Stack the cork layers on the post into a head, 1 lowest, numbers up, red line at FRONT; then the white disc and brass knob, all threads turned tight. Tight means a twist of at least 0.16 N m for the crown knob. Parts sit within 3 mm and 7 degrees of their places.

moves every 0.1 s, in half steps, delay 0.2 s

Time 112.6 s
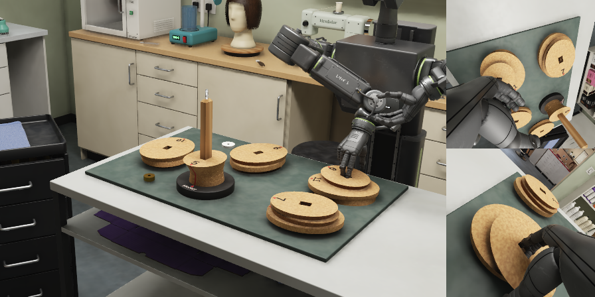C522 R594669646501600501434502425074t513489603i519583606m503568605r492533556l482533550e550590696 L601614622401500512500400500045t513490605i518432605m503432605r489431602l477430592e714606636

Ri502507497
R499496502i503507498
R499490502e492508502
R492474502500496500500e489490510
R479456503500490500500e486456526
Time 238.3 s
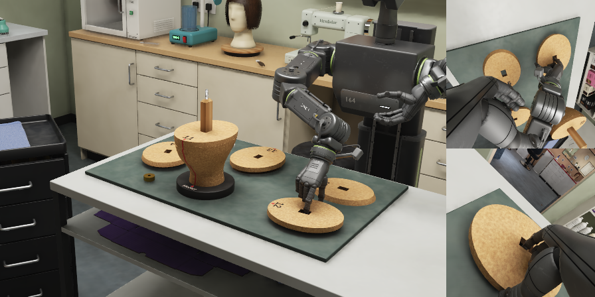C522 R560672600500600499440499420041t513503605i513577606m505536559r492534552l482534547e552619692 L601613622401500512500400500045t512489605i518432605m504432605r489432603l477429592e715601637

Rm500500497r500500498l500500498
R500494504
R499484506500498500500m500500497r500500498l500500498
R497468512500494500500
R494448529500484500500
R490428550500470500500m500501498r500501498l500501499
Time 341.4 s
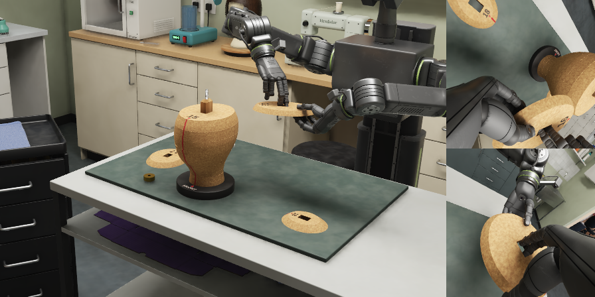C522 R538618646502600497539496408076t513489603i519586605m505569609r492533555l482533550e516583742 L551620627432494573516402507010t512477605i518453606m503454606r489455602l477456592e656609622

Ri502513495 Lr501503499
Ri501511495m499490498 Lt501484495
R504498505500508500500i501505498m499495499 Li499510496r501503499
R505500510500518500500i501500500m500501500
R507500519499528502500t500499499i501501500m500501500
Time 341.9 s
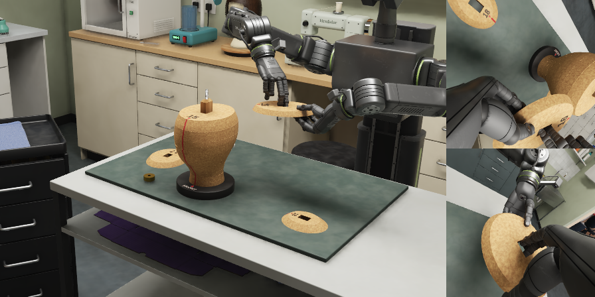C522 R538618646502600497539496408076t513489603i518587605m505569609r492533555l482533550e516583742 L551620627432494573516402507008t513475605i518453606m503454605r489457603l477458592e656609622

R508500521499532502500t500498499i501501500m500502500
R508498521500528500500t500497499i500501500m500501500e507476523
R505498515500520500500t500496499m500501499
Rt500499500m500506497
Rt500502501i501500500m499508496
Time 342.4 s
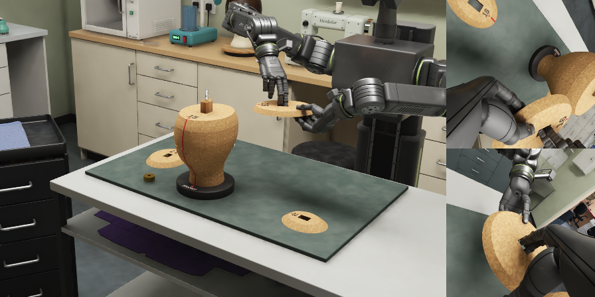C522 R539618650501600496522496402081t513486602i519589604m506578609r492533555l482533550e517579747 L551620627432494573516402507008t513475605i517453606m503454605r490457603l477458592e656609622

Rm499512495
Rm499513496 Lt499485495
Rt500502500i501500500m499511497
Rt500501500m500502501
hold
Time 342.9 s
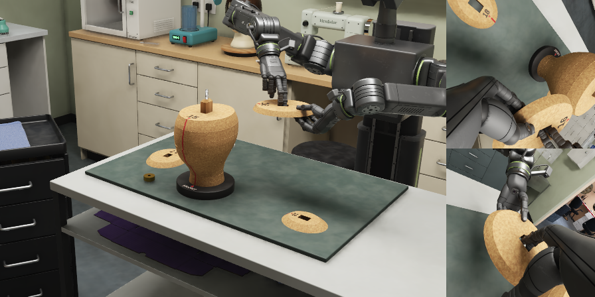C522 R539618650501600496520496402081t513488603i520589604m505591603r492533555l482533550e517579747 L551620627432494573516402507008t513475605i517454606m503454605r490457603l477458592e656609622

Rm501499502
Rm501499501 Le493526500
Li500511496m500501500e488542500
Rm500499500e499508494 Le485554502
Le485552505
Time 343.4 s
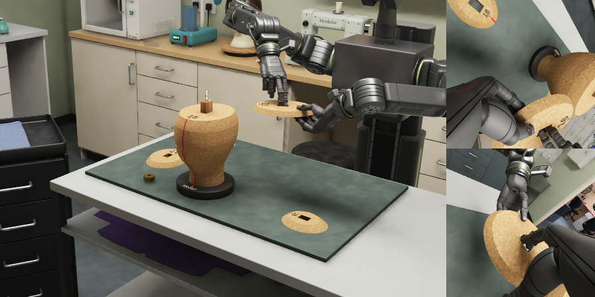C522 R539618650501600496520496402081t513489603i520589604m506591605r492533555l482533550e517579747 L551620627432494573516402507008t512475605i518454606m503454605r490457603l477458592e656611622

hold
hold
hold
hold
hold
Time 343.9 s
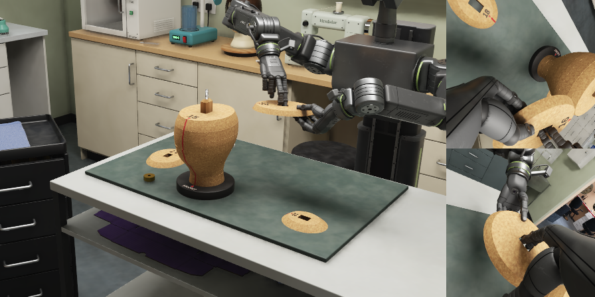C522 R539618650501600497520496402081t513489603i520589604m505590605r492533555l482533550e517579747 L551620627432494573516402507008t512476605i519454606m503454605r490456603l477458592e654618622

hold
R502496501
R503490502
R502480504 Lr500504498
R502472504
R496466507500504500500
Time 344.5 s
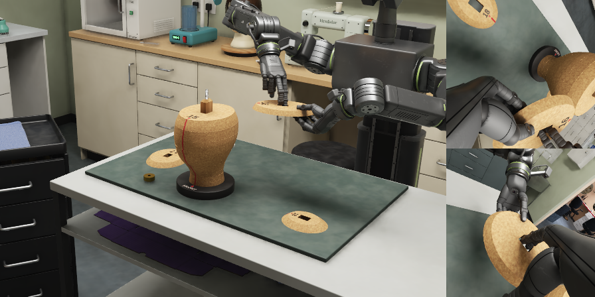C522 R539616650501600497520496402081t513489603i520589604m505590605r492533555l482533550e517579747 L551620627432494573516402507008t512476605i519454606m503454605r489457603l477458592e654618622

R487464513500510500500
R467470526500522500500e505486527
R443478542502536501500e503486544 L501498503
R412492561502554501500e500490564 L496492507500494500500
R388504576503568499500e496498575 L486482515500486500500
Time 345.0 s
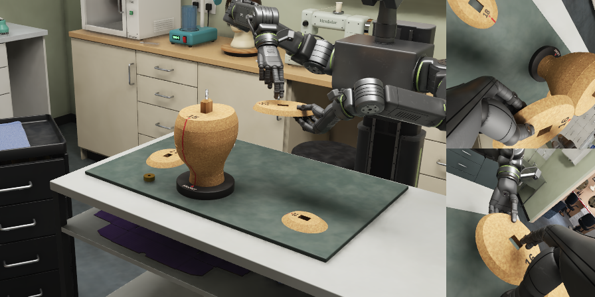C522 R534611653501600497510497401081t513489603i520589604m505590605r492533555l482533550e518576751 L551620627432494573516402507008t512476605i519454606m503454605r489457603l477458592e654618622

R375514587503578499500e495506579 L470468526501470498500
R370522591503584499500e495510572 L452452539503454499500i498511495r501504498
R373538590503586499500e490528562 L435434551503438499500
R375552587504588500500e485538550 L422422560504426500500
R383574582504588500500e484542537 L412420565506418501500
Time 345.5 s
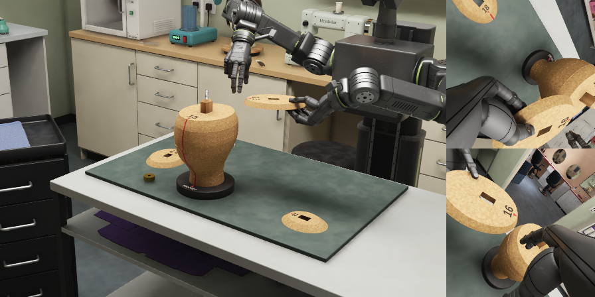C522 R508615671501600498454499411081t513489603i520589604m505590605r492533555l482533550e517578767 L541613632415495552512401510008t512476605i518454606m503454605r489457602l477458592e654613622

R388590576504588500500e487538525 L402426566507416504500
R393604572503586499500e489532514 L393444558507414504500
R397610570502586501500 L385462548504416505500
R400614569502586501500 L388480536504422505500
R403612569502586501500 L396492527503432507500
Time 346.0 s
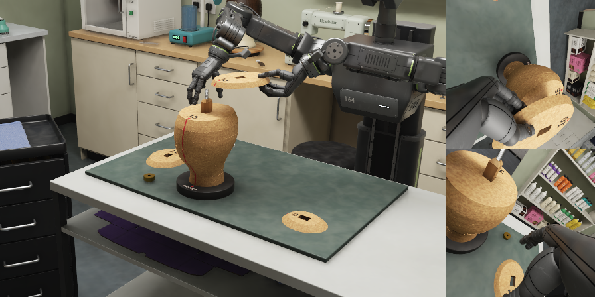C522 R487631684502600500415501448081t513489603i520589604m505590605r492533555l482533550e514585773 L522602641400494503506401511008t512476605i518454606m503454605r489457602l477458592e639590631

R411602562503578499500 L421500517501446506500
R427586553503566499500 L448502512500462504500
R447564540502548501500 L474500507501478503500
R467540526502532501500
R484522514501518503500
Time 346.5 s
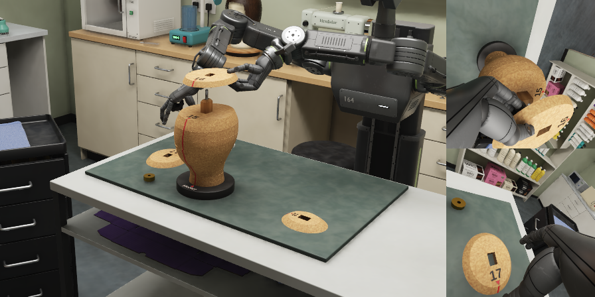C522 R469652696503600500400503497081t513489603i520589604m505590605r492533555l482533550e511591770 L506602643406491468505401512008t512476605i518454606m503454605r489457602l477458592e620586645

R495508508 L503498499
hold
hold
hold
hold
hold
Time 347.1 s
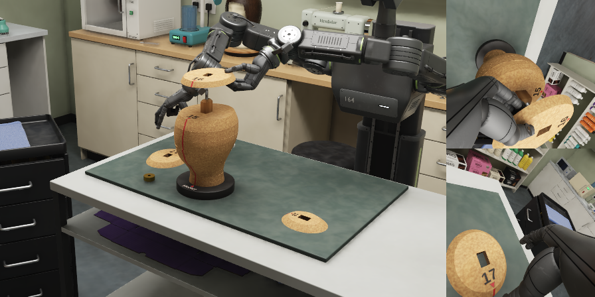C522 R467654697502600500400502503081t513489603i520589604m505590605r492533555l482533550e511593769 L505601643406491467505401512008t512476605i518454606m503454605r489457602l477458592e619586646

R503498499
L506498499
hold
hold
hold
hold
L504498500
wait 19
Lt499485496m501500500r501505498
hold
hold
hold
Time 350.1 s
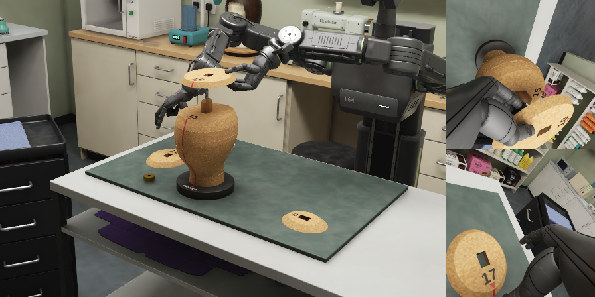C522 R467654697502600500400502503081t513489603i520589604m505590605r492533555l482533550e511593769 L506601643406491467505401512009t512476605i518455606m503454605r489457602l477458592e619586646

Lt500484495m500503498
hold
hold
hold
hold
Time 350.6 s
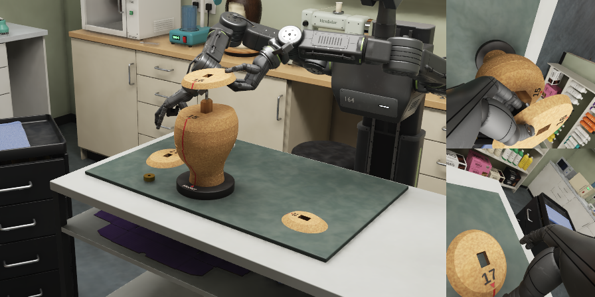C522 R467654697502600500400502503081t513489603i520589604m505590605r492533555l482533550e511593769 L506601643406491467505401512008t512476605i518455605m504455605r489458602l477458592e619586646

hold
hold
hold
Lm500501500
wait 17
Ri497500500m498494500
hold
Ri498500500
hold
hold
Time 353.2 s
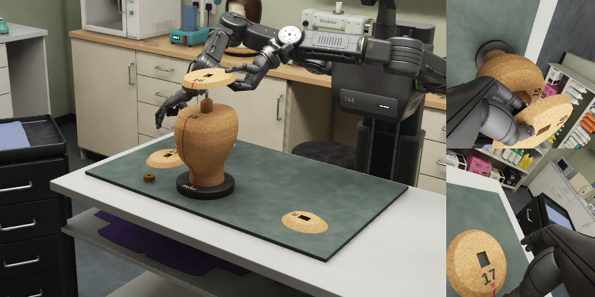C522 R467654697502600500400502503081t513489603i518589604m504584605r492533555l482533550e511593769 L506601643406491467505401512009t512476605i518455605m504455605r489458602l477458592e619586646

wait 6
R506498499e501492491 Lt501484495m499500500r501505497
hold
hold
L504498500
Lm501503499r501503498
hold
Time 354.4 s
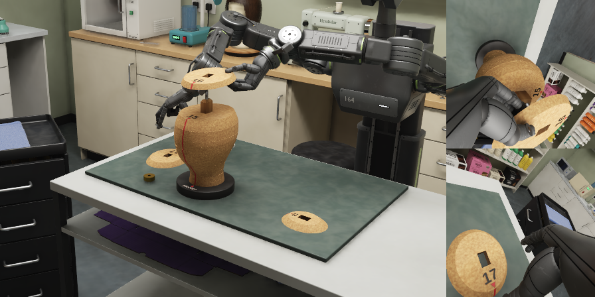C522 R467654697502600500400502503081t513489603i518589604m504584605r492533555l482533550e511591768 L506601643406491467505401512009t513476605i518455605m503455605r489459601l477458592e619586646

hold
R508506495 L504500498502504497500
R512518489 L501504494503508492500m500501499r500502499
R522538476 L499512490505514489500
R528556466 L499522487507518485500
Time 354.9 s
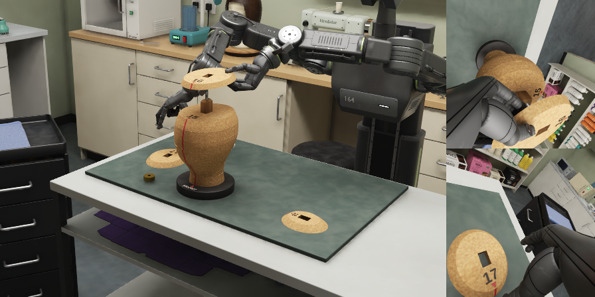C522 R468656696502600500400502503081t513489603i518589604m504584605r492533555l482533550e511592767 L506602642405494469503401511008t513476605i518455605m504455605r490458601l477458592e619586646

R534570460e490532451 L499532487506518487500
R534574460 L499540490505514489500
R525556471 L500538496
L503534499
L503522502
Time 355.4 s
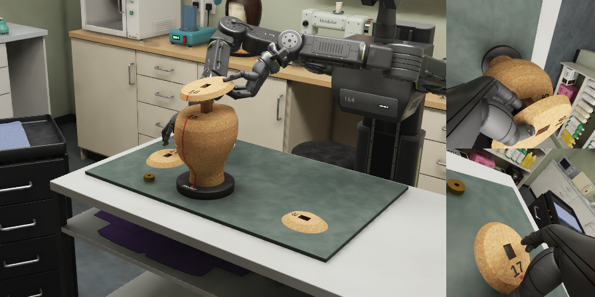C522 R473668689502600500400502503081t513489603i518589604m503584605r492533555l482533550e510596759 L504609640402503479496400508009t513476605i518455605m504455605r489458601l477458592e619590644

hold
R504498500 L504504500
L504502500
hold
hold
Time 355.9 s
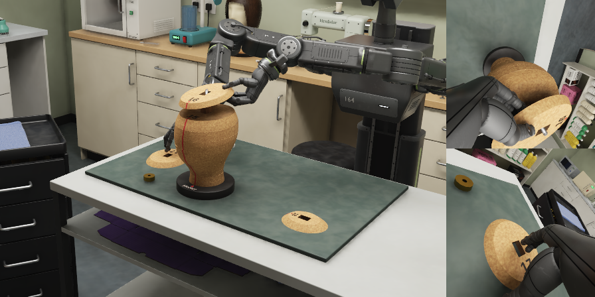C522 R474669688502600500400502503081t513489603i518589604m503584605r492533555l482533550e510597758 L505612641402503479495400508009t513476605i518455605m504455605r489458601l477458592e619592643

hold
R504502500
R504510500
R504520498
R505528496
R505528496
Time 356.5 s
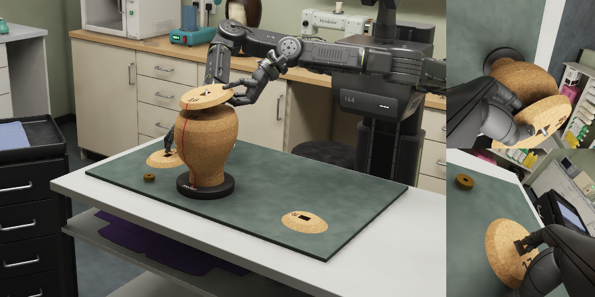C522 R474671688502600500400502503081t513489603i518589604m503584605r492533555l482533550e509598758 L505612641402503479495400508009t513476605i518455605m504455605r489458601l477458592e619592643

R506524499500500500500
R506514499
hold
hold
hold
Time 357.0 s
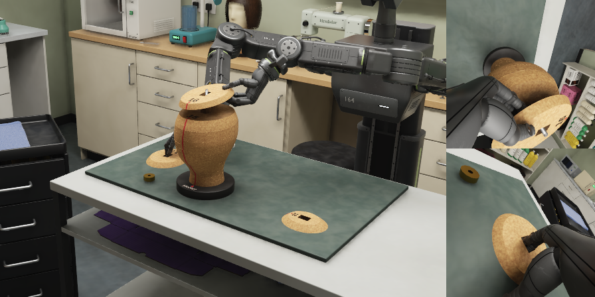C522 R475675688502600500400502503081t513489603i518590604m503584605r492533555l482533550e509600756 L505612641402503479495400508009t513476605i518455605m504455605r489458601l477458592e619592643

Ri500498501m500494501
Rm500486501
Ri500497501
hold
Ri501500500m500490500
Ri500502500
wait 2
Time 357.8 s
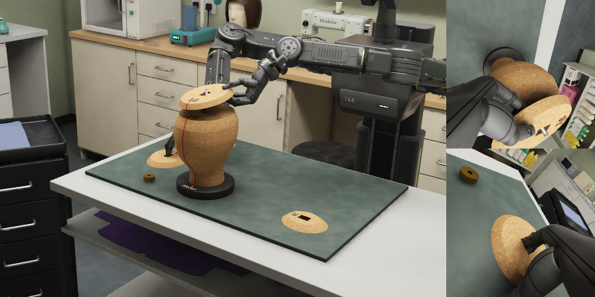C522 R474675688501600500400501503081t513489603i518587605m503578606r492533555l482533550e509600756 L505612641402503479495400508009t513476605i518455605m504455605r489458601l477458592e619592643

hold
Rm500495500
Rm500488500
hold
Rm500488500
Ri501503499
Ri501506498 Lt499484495r501502500
Ri502508497
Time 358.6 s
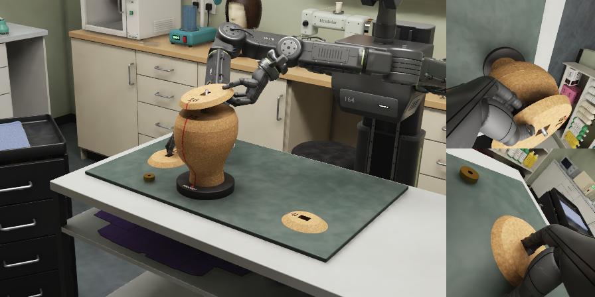C522 R474675687501600500400501503079t513489603i517587605m503574606r492533555l482533550e509600756 L505612641402503479495400508009t513476605i518455605m504455605r489458601l477458592e619592643

Ri502508497
Ri503509496
hold
Ri504509496
Ri505509496
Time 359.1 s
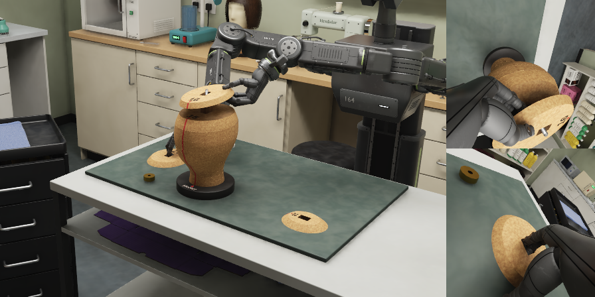C522 R474675688501600500400501503080t513489603i517589604m504574606r492533555l482533550e509600756 L505612641402503479495400508008t512476605i518455605m504455605r490457603l477458592e619592643

Ri505508496
Ri506508497
Rm499492500 Lt500488497i499508497
R504496500i505507497 L503498499501500498500t500496499i500503499m500501500r500501500
R504488500i504508497 L503498499501500494500t500501500i500499500m500499500r500499500l500499500
R503478499i503506498 L500496500502500489500t500501500i500499500m500498500r500498500l500498500
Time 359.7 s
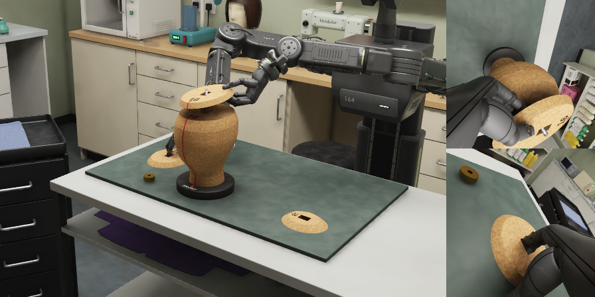C522 R474675688501600500400501503080t513489603i518589604m504575606r492533555l482533550e509600756 L505612641402503479495400508009t512476605i518455605m504455605r490457603l477458592e619592643

R504468500i502503499 L500496500505500484500t500501500i500498500m500497500r500497500l500497500
R508462503500498500500i501502499m499492499 L500494500506500480500t500502500i500498500m500497500r500497500l500497500
R512460503500494500500i500501499 L499498502508500476500t500505499i500493499m500493500r500493500l500493500
R527452505500482500500i500501500 L497502501507500474500t500508499i500485499m500487500r500483500l500485500
R545440507500468500500i500498501m500494500 L496504502507500474500t501512499i500482499m500487500r500480500l499480500
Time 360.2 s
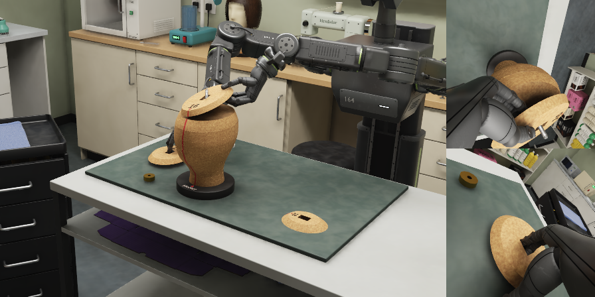C522 R475670688502600500400502502077t513489603i518586605m504571606r492533555l482533550e509598758 L504612640403515479484401505016t512480605i518451605m504450605r490452603l477454592e615591647

R571414511499452502500i500494502 L497504501506500475500t501509500i500485500m500485500l499484501
R590394514499438502500i501498501m500494500 L499504502507500478500t501504500r500491499l500487500
R605378516499428502500i501505498 L505502503505500484500
R613370519499422502500i502512496m500496499 L511500505505500489500i499499500
R616366518499418502500i501512495m500496499e521492579 L524500508
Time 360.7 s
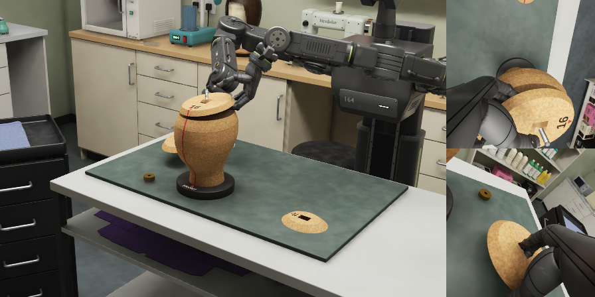C522 R486655689501600500403501475072t513489603i517581607m504566606r492533555l482533550e511595772 L503613640407530480469405500045t513490604i518432605m504434605r490432602l477432592e608591656

R616366518499418502500i500507498e521492568 L535498508
R615368516499418502500i499502499e520488550 L549498509m499497500
R614374510499418502500i499499500 L560500509499504502500m499497501
R608390490500418500500 L570502501500514504500
R599412463500416500500 L582506490499526509500m500500501
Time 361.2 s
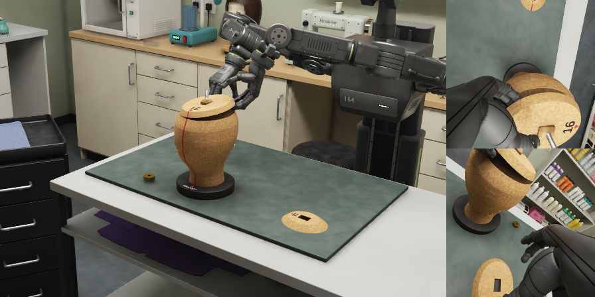C522 R508629693500600499431499428074t513489603i518590604m504562605r492533555l482533550e515593786 L508613642408534481466406499045t513490604i517432605m503432605r490431602l477430592e614589650

R587444422498416499500i500499500 L594512471498542515500m500501500
R574470386498418499500i500499501e493448409 L602516453498558522500
R565492359497418498500i500498501e493452375 L610520441502570527500
R560504344496420500500i500499501e494466355 L612520433504576531500
R556512342494422499500i500501500e498486345 L613520432507580530500
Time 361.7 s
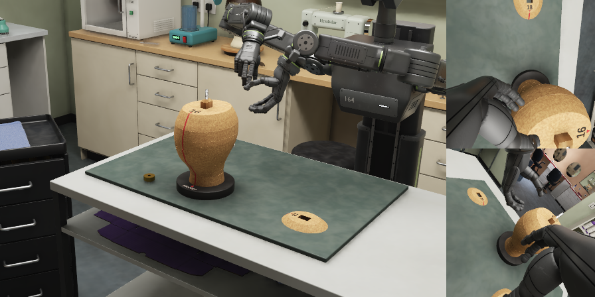C522 R525616681500600499480499402074t513489603i518589604m504561605r492533555l482533550e515584774 L524615638403525503475403507045t513490604i517432605m503431606r490431602l477430592e636595630

R553514351494426499500e503504344 L612520431509580531500
R545514375495438497500e507514361 L607520435511576528500
R535512402497452498500 L596518440514572527500
R525506438497470498500 L579512453514560523500e519538496
R514504466 L561510467512546519500e508518498
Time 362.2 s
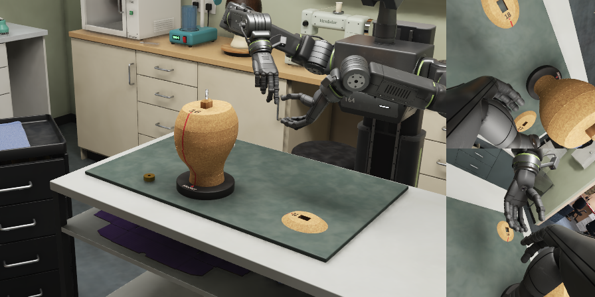C522 R535618652501600498530498405074t513489603i518589604m504561605r492533555l482533550e515583746 L546619627415506553498400509045t513490604i517432605m503431606r490431602l477430592e655613622

L538504481507528511500e503498499
R502500497497498501500 L520500491503514507500e502494501
Le497492501
hold
hold
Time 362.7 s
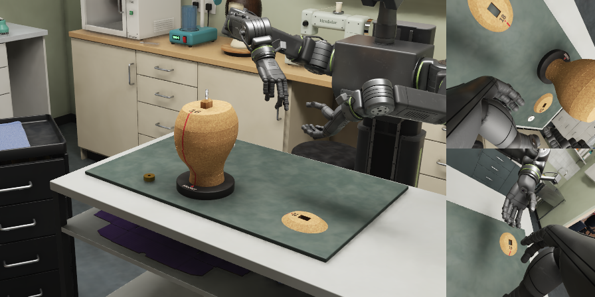C522 R538619646502600497539497408074t513489603i518589604m504561605r492533555l482533550e516584741 L556620622431495572509400502045t513490604i517432605m503431606r490431602l477430592e657614622

hold
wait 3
L500500504
R500498504
hold
hold
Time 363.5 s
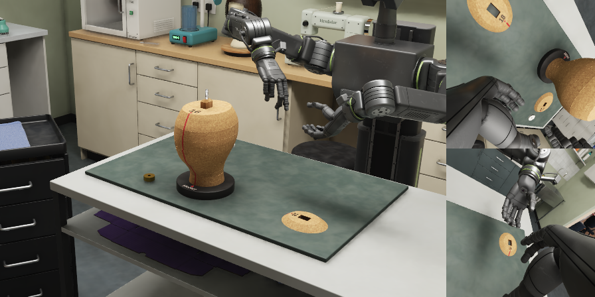C522 R538619646502600497539496408074t513489603i518589604m504561605r492533555l482533550e516584742 L556620622432495573509400502045t513490604i517432605m503431606r490431602l477430592e657614622

hold
R503500502 L501498503
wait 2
R497504512500506500500t500504502i502496501m501524500 L517496503500494500500
R492508524500516500500t500500501i502500500m501528500 L536494503501486498500
R483518546500532500500 L571488504500472496500
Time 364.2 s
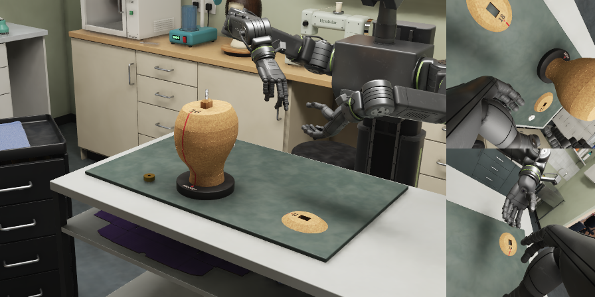C522 R537619647502600497539496408075t513489603i518588605m504565606r492533555l482533550e516584742 L556620622431495572509400502045t513490604i517432605m503431606r490431602l477430592e657614622

R476526568502548501500 L603482505501458494500
R468536589503562499500e493486595 L637476508501444494500
R462544606503574499500 L659474510504434493500
R458548613503580499500 L663474510505430492500
R456550616503584499500 L653476511507434493500
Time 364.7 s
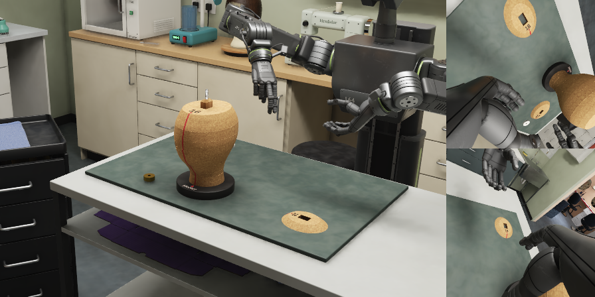C522 R532625660500600498506498400081t513489603i519587605m505589605r492533555l482533550e514583758 L576617621412497548505400503045t513490604i517432605m503431606r490431602l477430592e686612623

R451552613503586499500 L626480510506446494500
R445554610503588499500e495546579 L595486507505460496500
R435554603503588499500e495550568 L559490504504474498500
R427556598503588499500
R418558590504588500500 L513496501
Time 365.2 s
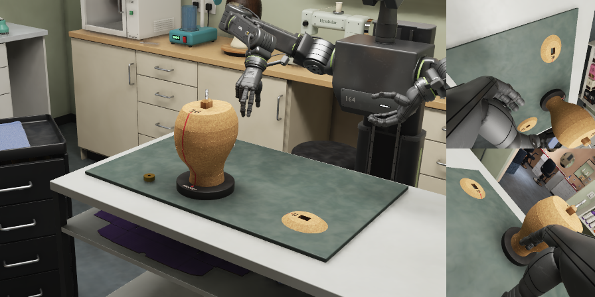C522 R520637684501600499445499417081t513489603i519587605m505589605r492533555l482533550e513589776 L600614622401500513501400500045t513490604i517432605m503431606r490431602l477430592e712610634

R411560586504586500500
R409560582506586499500
R411558579504584498500e502522520
R420550568503574499500e503504511
R433542557503562499500e503490502
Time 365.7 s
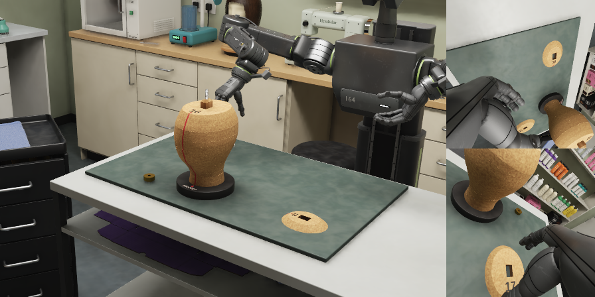C522 R504647698502600500410502456081t513489603i519587605m505589605r492533555l482533550e513597785 L601613622401500512500400500045t513490604i517432605m503431606r490431602l477430592e714610635

R453528541502544501500e503484495
R469516528502528501500 L502500501
hold
R493502507502506501500
hold
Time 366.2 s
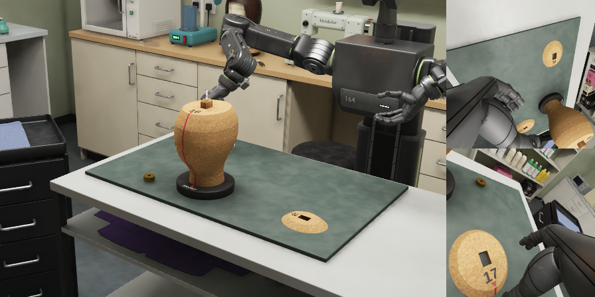C522 R494653706502600500401502485081t513489603i519587605m505589605r492533555l482533550e514596786 L601613622401500512500400500045t513490604i517432605m503431606r490431602l477430592e714610635

hold
hold
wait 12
Ri498502499m498495500
hold
hold
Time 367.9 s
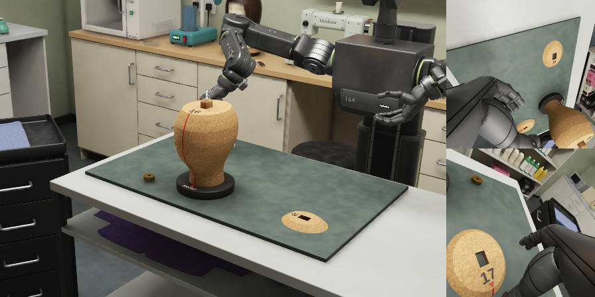C522 R494654706502600500401502486081t513489603i519587605m505589605r492533555l482533550e514596785 L601613622401500512500400500045t513490604i517432605m503431606r490431602l477430592e714610635

hold
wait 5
R507508497
R514520490
R525538478
R534556469
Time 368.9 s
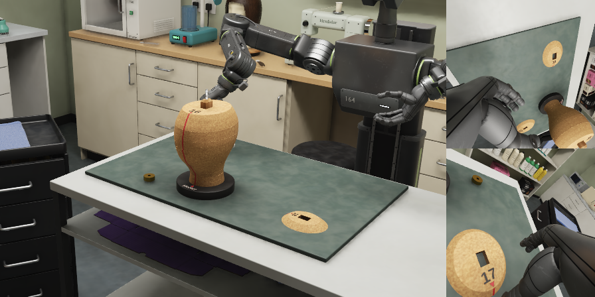C522 R495655705502600500401502486081t513489603i517586605m503584605r492533555l482533550e513596784 L601613622401500512500400500045t513490604i517432605m503431606r490431602l477430592e714610635

R539570463
R539576463e486492425
R534572472e489498432
R523562482
R514548492
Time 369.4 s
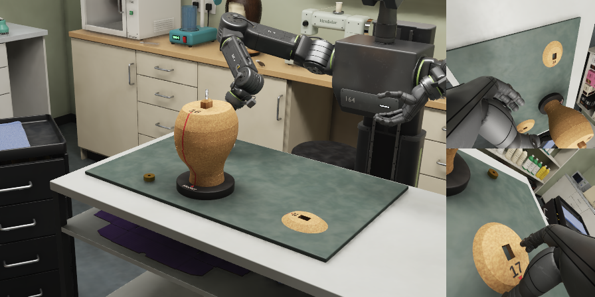C522 R502668699502600501401502486081t513489603i517586605m503584605r492533555l482533550e511594771 L601613621401500512500400500045t513490604i517432605m503431606r490431602l477430592e714610635

R507534497
R503520499
R502510501i501504498
Ri501506498m501500500
Ri502507497m501501500
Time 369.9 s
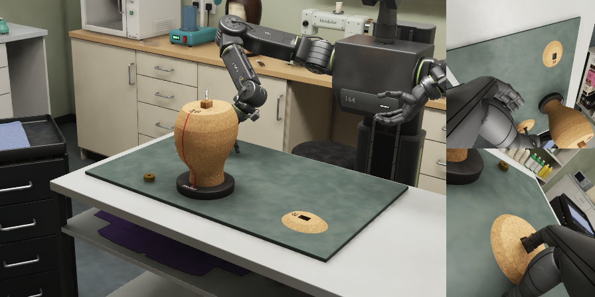C522 R503675698502600500401502486081t513489603i517587605m503584605r492533555l482533550e510596767 L601613622401500512500400500045t513490604i517432605m503431606r490431602l477430592e714610635

Ri502506497m501502500
Ri501501500
Ri499499500m499503500
Ri499498501
Rm499495501
Rm499486500
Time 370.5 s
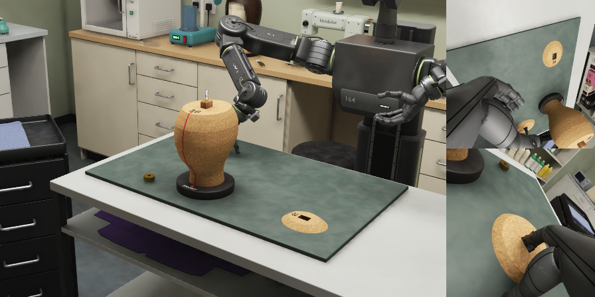C522 R503675698502600500401502486081t513489603i518590604m504585605r492533555l482533550e510596767 L601613622401500512500400500045t513490604i517432605m503431606r490431602l477430592e714610635

hold
hold
Rm500494500
Ri501502499
R502500501i501503499
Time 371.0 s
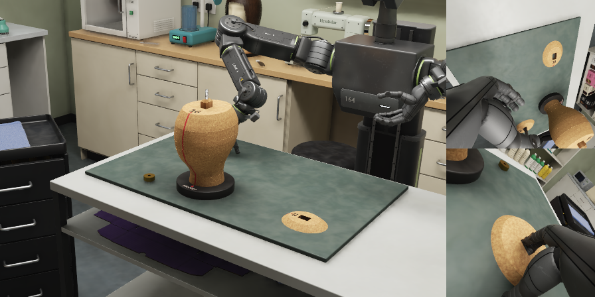C522 R503675698502600500401502486079t513489603i517587605m503574605r492533555l482533550e510596767 L601613622401500512500400500045t513490604i517432605m503431606r490431602l477430592e714610635

Ri502505498
Ri502503499
hold
Ri503504498
Ri502507497
Ri502510496
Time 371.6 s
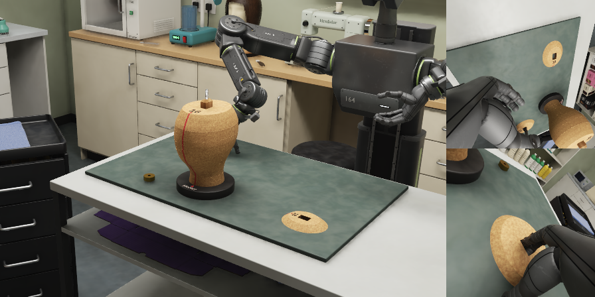C522 R503675698502600500401502486079t513489603i518587605m503574606r492533555l482533550e510596767 L601613622401500512500400500045t513490604i517432605m503431606r490431602l477430592e714610635

Ri501510496
Ri501509496
Ri501508496m500499500
Ri502506497m500488500
Ri503500500
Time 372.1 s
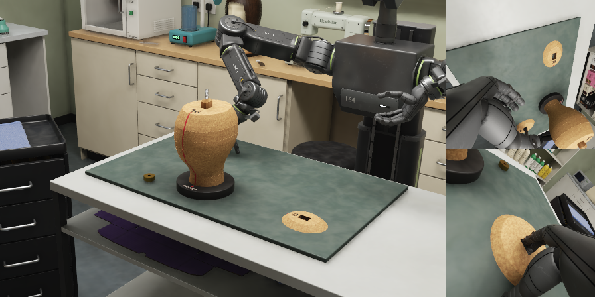C522 R503675698502600500401502486081t513489603i517591603m503575606r492533555l482533550e510596767 L601613622401500512500400500045t513490604i517432605m503431606r490431602l477430592e714610635

Ri503494503
Ri504493503
Ri504493502
Ri504495501
Ri502498501
